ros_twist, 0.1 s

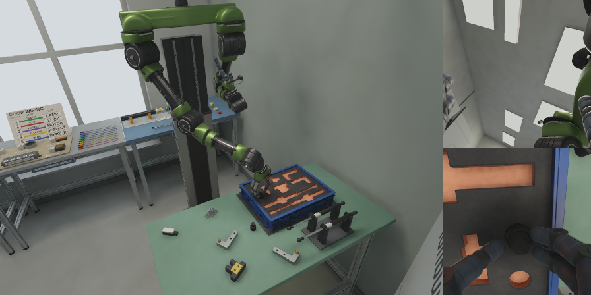R 477 196 99, 1 -6 -100, 14 -99 6, 28, tips 0 -23 145, 12 22 147, -12 22 147. L 183 128 673, 37 -37 85, -92 -9 37, 126, tips 0 75 145, 12 -74 147, -12 -74 147. Base. Camera 1306 -244 930, -82 25 -51, 33 94 -7

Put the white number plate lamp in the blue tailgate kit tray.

right_twist: {linear: {x: 0.000, y: 0.001, z: 0.046}, angular: {x: 0.00, y: 0.00, z: 0.00}}
right_gripper: {position: 0.028}
right_thumb: {thumb_x: 0.000, thumb_y: 0.000, thumb_z: 0.000}
right_index: {index_x: 0.000, index_y: 0.000, index_z: 0.000}
right_middle: {middle_x: 0.000, middle_y: 0.000, middle_z: 0.000}
left_twist: {linear: {x: 0.000, y: 0.000, z: 0.000}, angular: {x: 0.00, y: 0.00, z: 0.00}}
left_gripper: {position: 0.126}
left_thumb: {thumb_x: 0.000, thumb_y: 0.000, thumb_z: 0.000}
left_index: {index_x: 0.000, index_y: 0.000, index_z: 0.000}
left_middle: {middle_x: 0.000, middle_y: 0.000, middle_z: 0.000}
cmd_vel: {linear: {x: 0.000, y: 0.000}, angular: {z: 0.00}}
